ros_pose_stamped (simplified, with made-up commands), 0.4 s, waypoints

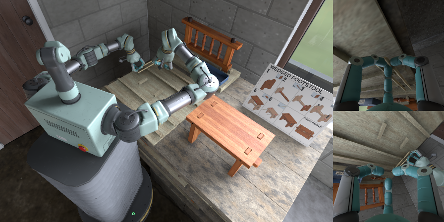R 555 -137 1059, 30 28 -91, 36 85 38, 22, tips 0 -19 133, 16 9 133, -17 10 133. L 689 114 834, 11 -20 -97, 38 91 -14, 8, tips 0 13 132, 10 -7 131, -9 -6 131. Base. Camera -303 -501 1790, 58 23 -78, 39 -92 2
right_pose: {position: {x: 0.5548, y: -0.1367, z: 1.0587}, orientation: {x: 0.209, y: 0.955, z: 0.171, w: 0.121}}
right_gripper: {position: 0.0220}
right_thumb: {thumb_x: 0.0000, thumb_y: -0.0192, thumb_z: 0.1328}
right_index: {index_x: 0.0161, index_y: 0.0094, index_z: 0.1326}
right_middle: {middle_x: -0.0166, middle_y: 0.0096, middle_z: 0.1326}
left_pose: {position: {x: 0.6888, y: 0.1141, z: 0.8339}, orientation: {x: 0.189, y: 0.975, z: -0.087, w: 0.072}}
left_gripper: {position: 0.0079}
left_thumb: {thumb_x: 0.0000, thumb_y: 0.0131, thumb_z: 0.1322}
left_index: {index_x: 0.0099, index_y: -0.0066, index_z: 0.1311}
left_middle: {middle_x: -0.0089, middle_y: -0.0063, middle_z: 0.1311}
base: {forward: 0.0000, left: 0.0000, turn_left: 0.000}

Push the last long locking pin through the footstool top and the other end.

right_pose: {position: {x: 0.5549, y: -0.1360, z: 1.0581}, orientation: {x: 0.209, y: 0.955, z: 0.171, w: 0.121}}
right_thumb: {thumb_x: 0.0000, thumb_y: -0.0189, thumb_z: 0.1321}
right_index: {index_x: 0.0162, index_y: 0.0096, index_z: 0.1327}
right_middle: {middle_x: -0.0168, middle_y: 0.0097, middle_z: 0.1327}
left_pose: {position: {x: 0.6578, y: 0.1269, z: 0.9136}, orientation: {x: 0.158, y: 0.979, z: -0.103, w: 0.072}}
left_gripper: {position: 0.0000}
left_thumb: {thumb_x: 0.0000, thumb_y: 0.0104, thumb_z: 0.1298}
left_index: {index_x: 0.0084, index_y: -0.0042, index_z: 0.1298}
left_middle: {middle_x: -0.0089, middle_y: -0.0032, middle_z: 0.1302}
